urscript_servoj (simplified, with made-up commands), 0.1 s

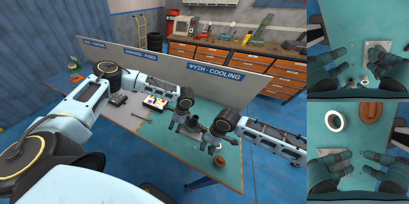R joints 85 33 -102 103 82 -77 -108, 441 -92 961, 1 0 -100, -100 1 -1, 18, tips 19 -17 109, 19 17 109, -19 17 108, -19 -17 109. L joints 94 28 -107 99 90 -75 -109, 454 73 989, 1 0 -100, 100 0 1, 38, tips 19 26 111, 19 -28 113, -19 -27 112, -19 28 112. Torso joints 794. Base. Head 29 46. Camera 124 39 1496, 61 34 -72, 49 -87 0
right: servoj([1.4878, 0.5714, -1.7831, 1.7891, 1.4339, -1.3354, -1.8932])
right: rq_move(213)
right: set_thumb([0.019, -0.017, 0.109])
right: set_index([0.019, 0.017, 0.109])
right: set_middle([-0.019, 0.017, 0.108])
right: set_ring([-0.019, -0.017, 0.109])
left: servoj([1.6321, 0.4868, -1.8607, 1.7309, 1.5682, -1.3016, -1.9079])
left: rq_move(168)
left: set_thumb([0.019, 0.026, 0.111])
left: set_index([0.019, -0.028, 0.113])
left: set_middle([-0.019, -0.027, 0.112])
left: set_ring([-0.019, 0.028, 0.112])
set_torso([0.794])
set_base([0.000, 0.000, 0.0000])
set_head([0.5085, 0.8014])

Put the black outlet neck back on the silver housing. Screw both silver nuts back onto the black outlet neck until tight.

right: servoj([1.4430, 0.5327, -1.8259, 1.7589, 1.3905, -1.2794, -1.8684])
right: rq_move(211)
right: set_thumb([0.019, -0.018, 0.109])
right: set_index([0.019, 0.018, 0.109])
right: set_middle([-0.019, 0.018, 0.109])
left: servoj([1.5819, 0.4743, -1.9322, 1.7630, 1.5061, -1.2229, -1.8476])
left: rq_move(201)
left: set_thumb([0.019, 0.018, 0.109])
left: set_index([0.019, -0.020, 0.109])
left: set_middle([-0.019, -0.018, 0.109])
left: set_ring([-0.019, 0.019, 0.109])
set_torso([0.790])
set_base([0.000, 0.000, 0.0002])
